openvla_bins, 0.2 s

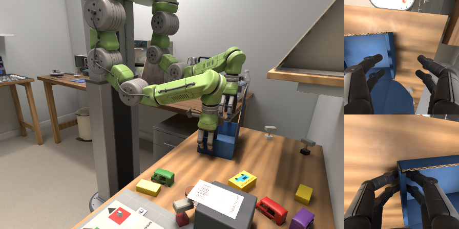R 138 121 786, 2 89 45, 44 -41 80, 3, tips 18 -11 145, 18 8 145, -18 9 146, -18 -9 145. L 265 -10 960, -3 95 31, 47 -26 84, 73, tips 19 41 147, 18 -48 147, -18 -45 147, -18 41 147. Base. Camera 1199, 3 -94 -34

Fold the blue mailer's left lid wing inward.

123 126 130 128 137 131 0 128 128 128 128 128 127 127 127 127 128 128 128 133 119 128 114 160 136 134 128 128 128 128 129 127 128 129 128 128 128 128 128 128 128
